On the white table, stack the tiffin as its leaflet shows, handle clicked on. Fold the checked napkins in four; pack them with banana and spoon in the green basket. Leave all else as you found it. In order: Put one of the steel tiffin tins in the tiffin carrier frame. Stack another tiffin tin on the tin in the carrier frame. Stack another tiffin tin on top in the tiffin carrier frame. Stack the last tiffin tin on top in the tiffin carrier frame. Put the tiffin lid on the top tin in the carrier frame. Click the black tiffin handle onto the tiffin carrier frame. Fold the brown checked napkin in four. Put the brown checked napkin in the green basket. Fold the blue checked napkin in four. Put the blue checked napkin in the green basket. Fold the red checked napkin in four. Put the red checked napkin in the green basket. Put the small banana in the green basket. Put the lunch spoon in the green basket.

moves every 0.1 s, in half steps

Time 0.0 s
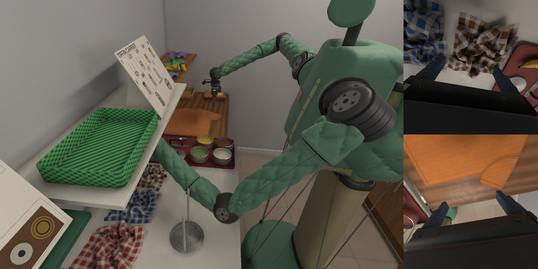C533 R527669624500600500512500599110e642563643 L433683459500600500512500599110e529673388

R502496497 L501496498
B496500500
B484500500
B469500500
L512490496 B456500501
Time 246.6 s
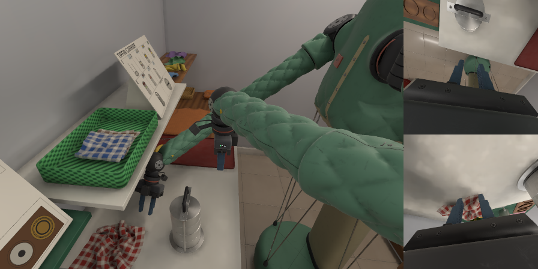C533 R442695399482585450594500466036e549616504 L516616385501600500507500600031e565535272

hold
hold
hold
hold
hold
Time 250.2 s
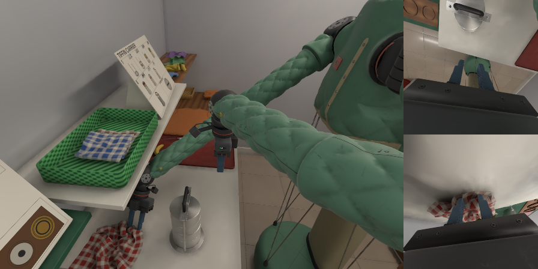C533 R434701386483585450594499466033e546608475 L516618385501600500507500600031e565537272

R503490507e493516493 L502528504e496534502
R505492503e492520494 L503532502e496538502
Re492522494 L502532501e499540502
R504492501e492520490 L503532502e499540502
R503496502e491516484 L503530502e496538502
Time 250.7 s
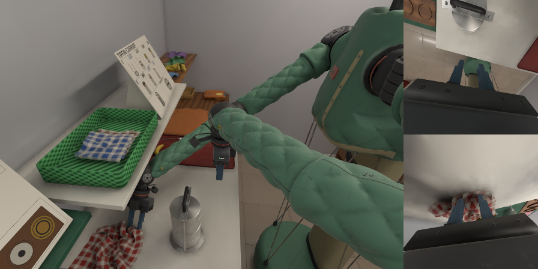C533 R434701386482585450594500466033e545618483 L516627385501600500507500600031e565546272

R503496502e492510480 L503524502e496532502
Re495502475 L502516501e496522502
hold
hold
hold
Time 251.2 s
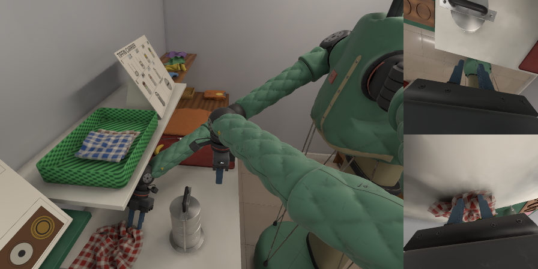C533 R434701386482585450594500466033e544621486 L516631385501600500507500600031e565550272

hold
R499496497 L503498502
R496496492
R495498489
R497502493
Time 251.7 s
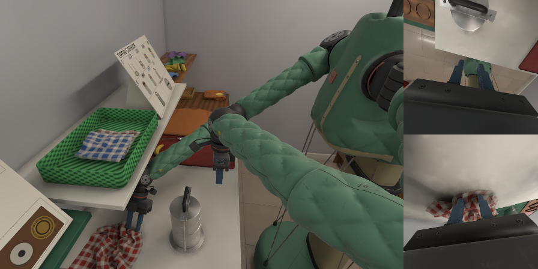C533 R432702384483585450594499466033e543620482 L516631385501600500507500600031e565550272

R500504500
R503504502
R504504505
R505504503
hold
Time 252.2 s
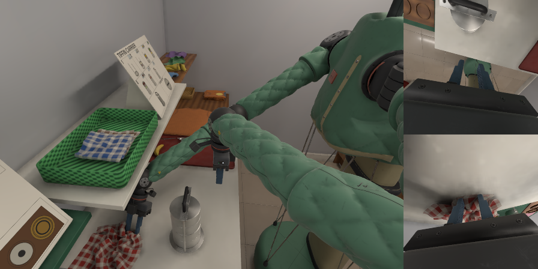C533 R432704383483585450594499466033e544619478 L516631385501600500507500600031e565550272

hold
R507498505500500500497
R507498505500500500509
hold
hold
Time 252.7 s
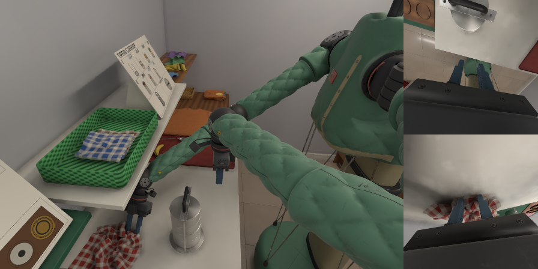C533 R432704383482585450594500466032e544619478 L516631385501600500507500600031e565550272

hold
hold
R505498506500500500496
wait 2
R507498505
R507498505501500498496
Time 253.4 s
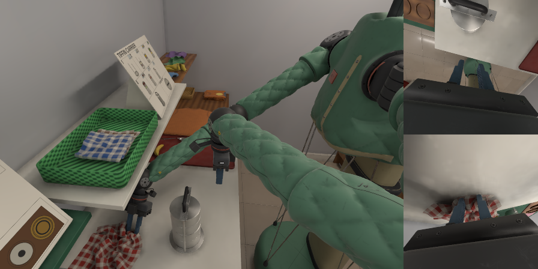C533 R432704383482585450594500466024e544619478 L516631385501600500507500600031e565550272

hold
hold
hold
R507498505500502500496
hold
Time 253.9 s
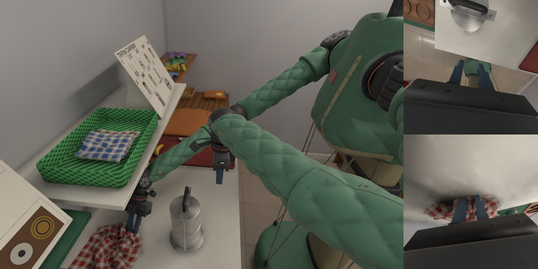C533 R432704383482585450594500466020e544619478 L516631385501600500507500600031e565550272

hold
hold
R507498505500500500496
hold
hold
hold
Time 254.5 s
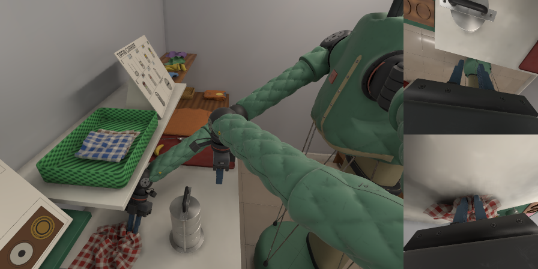C533 R432704383482585450594500466016e544619478 L516631385501600500507500600031e565550272

R507498505501500498496
hold
hold
hold
R505498506500500500497
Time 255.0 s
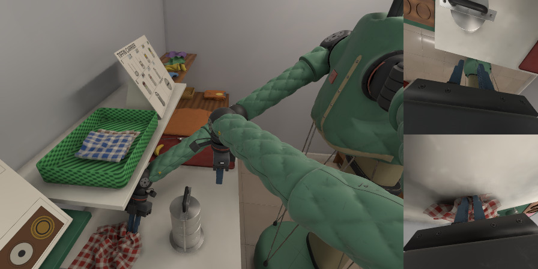C533 R432704383482585450594500466013e544619478 L516631385501600500507500600031e565550272

R505498506500500500505
R505498506500500500508
hold
R508498506500500500490
hold
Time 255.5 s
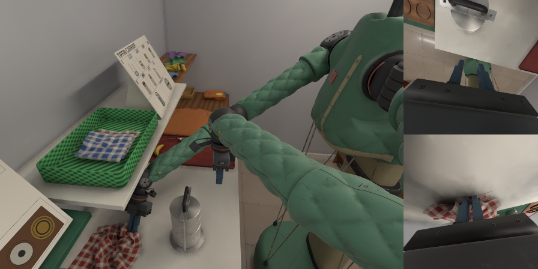C533 R432704383482585450594500466003e544619478 L516631385501600500507500600031e565550272

hold
hold
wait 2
R505490511
R506482519
R507474525
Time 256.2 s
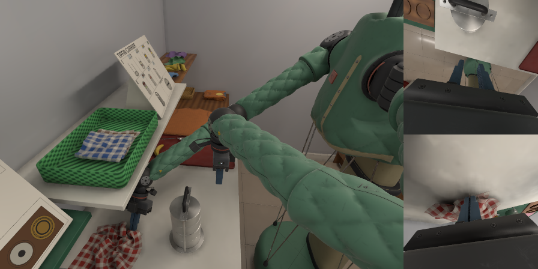C533 R432703385482585450594500466002e544620481 L516631385501600500507499600031e565550272

R511470527500500500500
R513476538503500499500
R516484547506498499500
R516490555506498499500
R516492557504498498500
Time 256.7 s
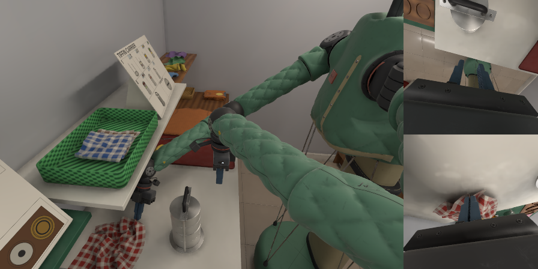C533 R435699396483587453594501467002e543623496 L516631385501600500507500600031e565550272

R517494560505498496500
R517494560507496497500
R518494561507496497500
R519496560506498499500
R519496560507498497500e507508529
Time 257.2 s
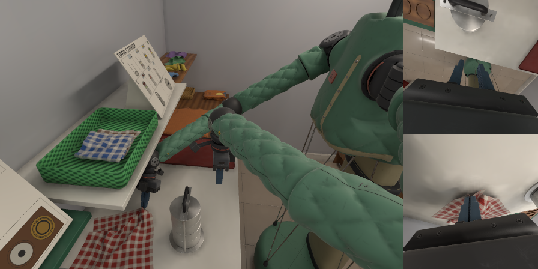C533 R439699411486589457595501469002e544624512 L516631385501600500507500600031e565550272

R522496559507498497500e505508528
R523496558507498497500
R525496559506496499500
R526496557507496497500
R529496557507496497500
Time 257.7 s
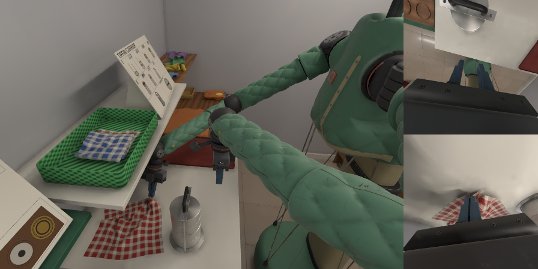C533 R444699426488592463596500471002e547626526 L516631385501600500507500600031e565550272

R528494554507496497500
R532496556507496497500
R534496553507496497500
R537498552507496497500
R535498551507496497500
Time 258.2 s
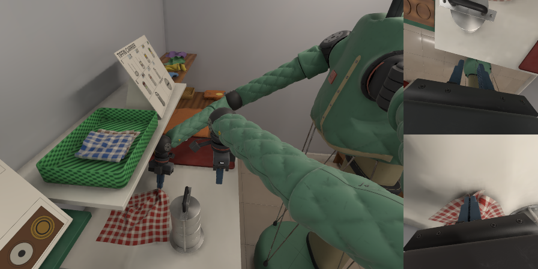C533 R452699440491594468597500475002e551626540 L516631385501600500507500600031e565550272

R535498551507496497500
R535498551508496498500
R537498552507496500500
R537496552507496497500
R538498553507496497500
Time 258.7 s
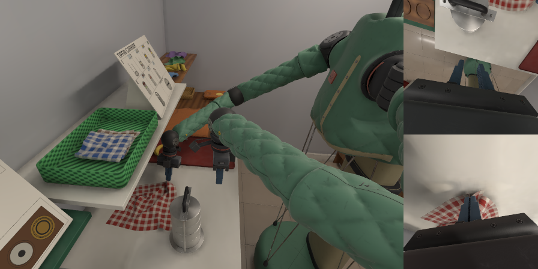C533 R461699453494596474598500478002e555625553 L516631385501600500507500600031e566550272

R536496549507496497500e516502526
R538498551507496497500
R537498552507496497500
R537500552508496498500
R535498551508496498500
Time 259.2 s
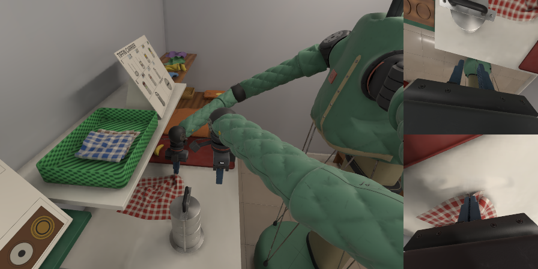C533 R470699466496598480598500481002e561624564 L516631385501600500507500600031e566550272

R537498552508496498500
R538498551507496497500
R536498549507496497500
R529496542
R523496533503498499500
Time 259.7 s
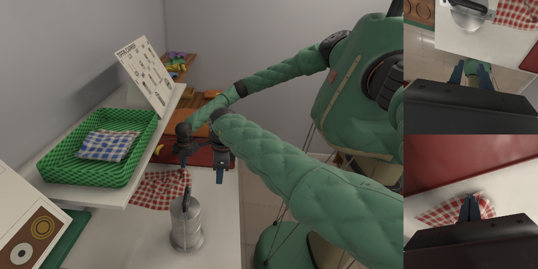C533 R478699478498599485599500484002e566621574 L516631385501600500507500600031e566550272

R514498519503498499500
R505498506
hold
hold
hold
hold
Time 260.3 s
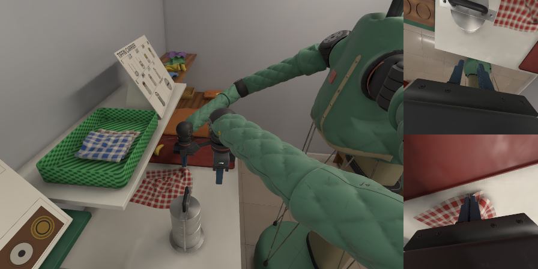C533 R479699479498599486599500485002e567621576 L516631385501600500507500600031e566550272

hold
R502498501
R500498500
hold
R502496501
hold
R502500504
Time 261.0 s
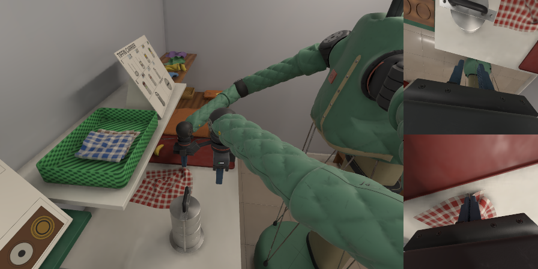C533 R479699479498599486599500485002e567621576 L516631385501600500507500600031e566550272

R502508504
R504514505
R505518503
R504516505
R502514504
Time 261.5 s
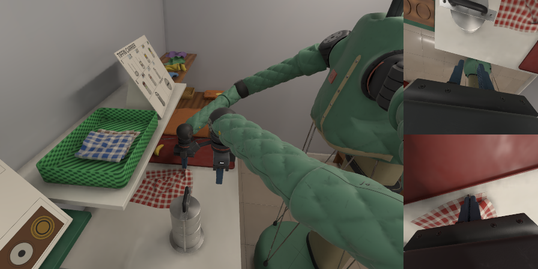C533 R479703480498599486599500485002e568622576 L516631385501600500507500600031e566550272

R502510504
R503508502
R503506502
hold
hold
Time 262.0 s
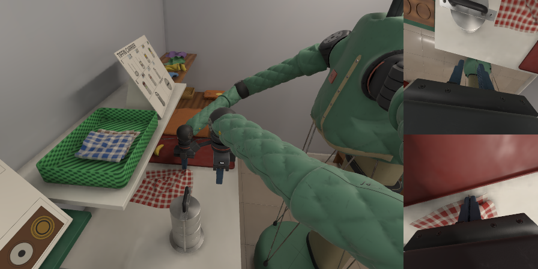C533 R479705480498599486599500485002e568623575 L516631385501600500507500600031e566550272

R510502500500500500515
R517502500500500500530
R522502500
R520500499
R516498499
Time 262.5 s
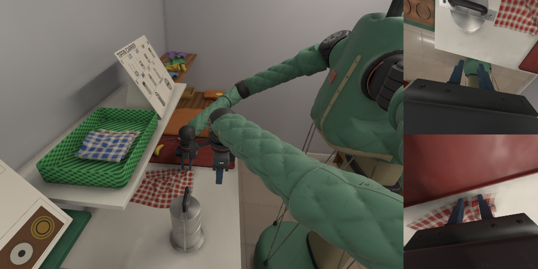C533 R482705480498599486599500485032e570623577 L516631385501600500507500600031e566550272

hold
hold
hold
hold
R502496501
R502488501e494494488 L503488502e491492506
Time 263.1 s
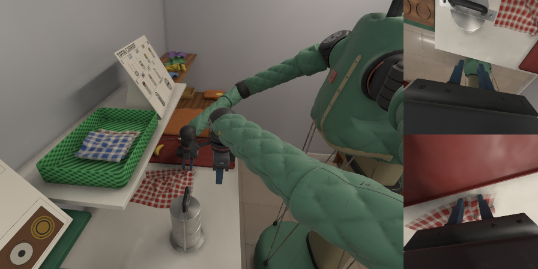C533 R483705479498599486599500485032e570623577 L516631385501600500507500600031e566550272

R502472501e494478488 L503470502e491476506
R502454501e494462488 L503454502e491462506
R503444502e492454490 L503446502e491456506
R503442502e492454490 L503442502e491454506
R503450502e492458490 L503450502e491456506
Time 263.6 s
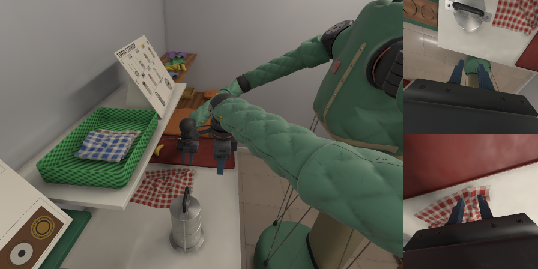C533 R483693479498599486599500485032e570614577 L516619385500600500507500600031e566540271

R502466501e493464485 L502464501e490462508
R502484501 L502482501e489482509
Le490496508
hold
hold
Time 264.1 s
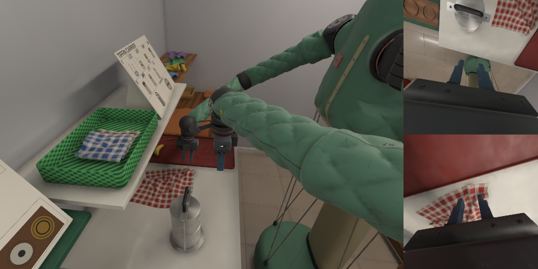C533 R483691479498599486599500485032e570609577 L516616385501600500507500600031e566535272

hold
R503496502502496501500 L505504511
R505496503503490502500 L505516521501498503500
R506496502504480505500 L505530538499498504500
R506496502505472506500 L506542548499498504500
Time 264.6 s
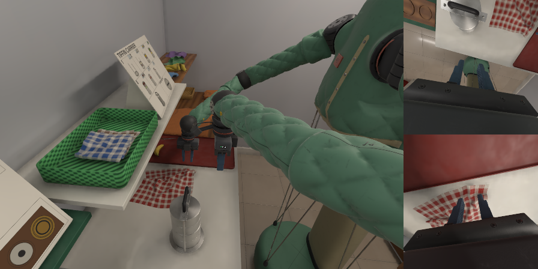C533 R484690479497599488600503495032e569608577 L516620390499600500506500600031e562537274

R508496503505468506500 L507550556501496506500
R509496501507464507500 L507554561500496507500e443530548
R509494501507464507500 L508554562500496507500e441530554
R509494501507464507500 L508554559500496507500e444530553
R510496502507464507500 L502556553502496508500
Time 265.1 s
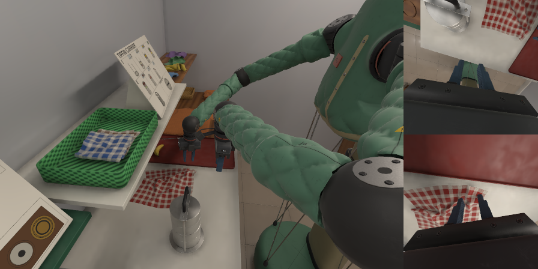C533 R485690480494600493596508526032e567604578 L517635405493600500502500600031e549544285

R512496501507464507500 L496560548502498508500
R510496500507466507500 L488568542500498507500
R512498501507468507500 L478576538499498509500e460544550
R513498502508470506500 L470578530500498510500e468544546
R513496502508470506500 L466580525502498508500e472542544
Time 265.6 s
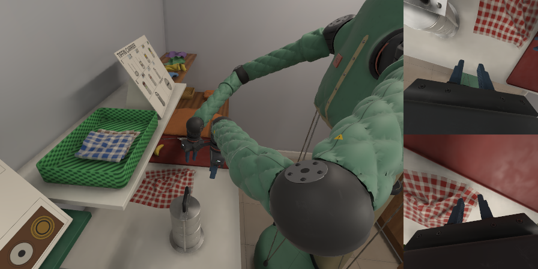C533 R488690480489599497584511554032e566601580 L511655414486599500500500600031e540555297

R514498500508472506500 L463580518502496508500
R514498500507472507500 L460580519500496510500
R514498500508470506500 L460582519499498509500
R513498502508470506500 L460580519500498507500e480546547
R512498501508472506500 L461578517500498507500e481542545
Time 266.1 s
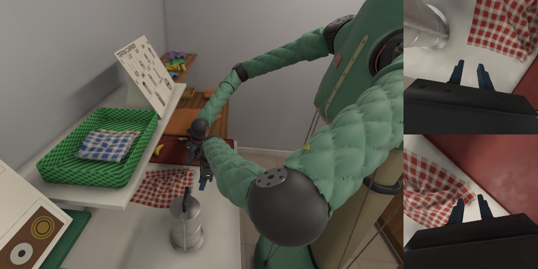C533 R491690480484599501566510575032e565598581 L500677419480598500498500600031e535567306

R514498500508472506500 L461580517500498510500e483544546
R516500499508472506500 L466574513499498509500
R514498500508474506500 L470564511500498507500
R516500499509474504500 L477554506
R517498497509474504500 L483546503
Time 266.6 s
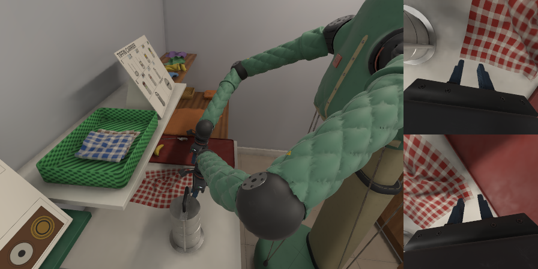C533 R494691479479598504545506589032e563595582 L492695421475597499496500600031e533577315

R518500498510474502500 L484540499e492520526
R517500500510478502500 L487538498
R516500499509482501500 L488530499
R511498498506486502500 L493522500
R506498499503492502500 L496508499
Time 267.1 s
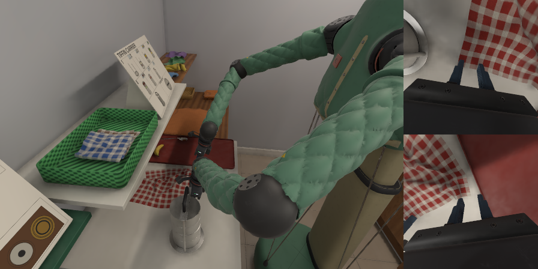C533 R497691479476597507530500595032e562593581 L489703421475597499496500600031e533581319

R504498501
hold
hold
L503500499
L501504498
L501506498
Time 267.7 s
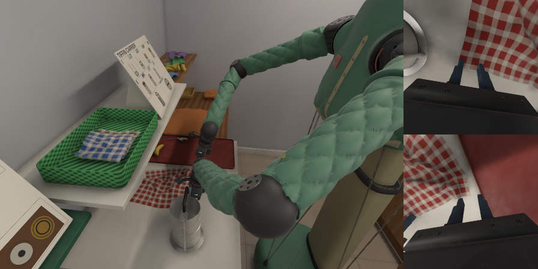C533 R497691479475597508529500596032e562593581 L489704421475597499496500600031e533582319

L500504500
L502502501
hold
hold
L503498499500500500496
hold
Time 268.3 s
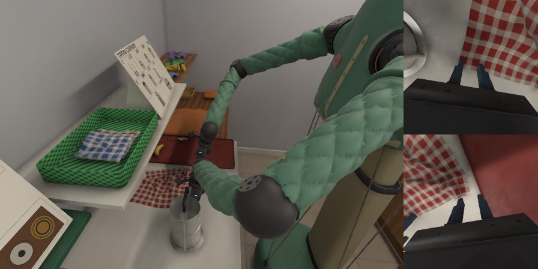C533 R497691479475597508529500596032e562593581 L488705420475597499496500600031e533583319

hold
hold
hold
hold
L502498501500500500496
hold
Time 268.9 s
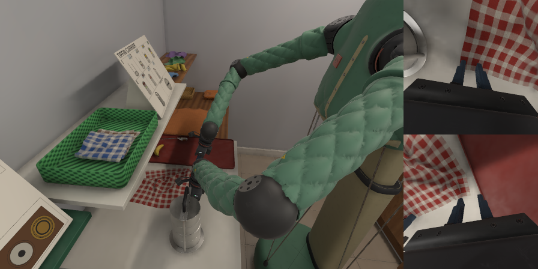C533 R497691479475597508529500596032e562593581 L488705420475597499496500600023e533583319

hold
hold
L502498501500500500496
hold
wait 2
L503498499500500500496
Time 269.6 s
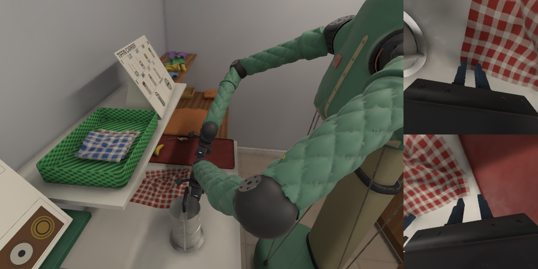C533 R497691479475597508529500596032e562593581 L488705420475597499496500600016e533583319

hold
hold
hold
L502498501500500500497
L502498501500500500497
hold
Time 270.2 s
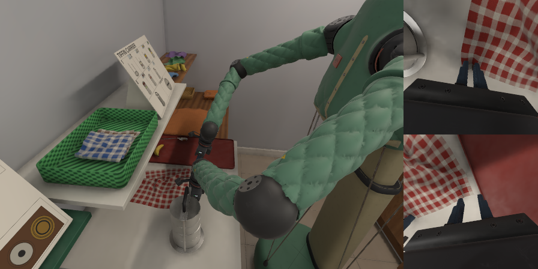C533 R497691479475597508529500596032e562593581 L488705420475597500496499600013e533583319

hold
L502498501499500502496
hold
L503498499500500500500
hold
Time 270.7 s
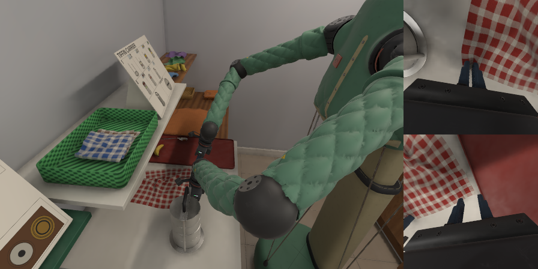C533 R497691479475597508529500596032e562593581 L488705420475597499496500600008e533583319

L502498501500500500495
hold
hold
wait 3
R500504500500496500500
R497510498500490500500
